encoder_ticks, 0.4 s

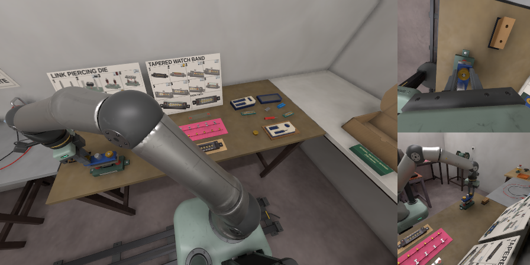R joints -53 36 10 75 -6 70 135, 347 517 104, -1 0 -100, 95 32 0, 27. Torso joints 380. Base. Camera 6 133 585, 60 -14 -79, -23 -97 0
1443,2454,2157,2904,1985,2840,3579,27,380,0,0,2048

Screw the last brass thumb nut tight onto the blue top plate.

1413,2453,2109,2903,2014,2839,3858,42,381,0,0,2048
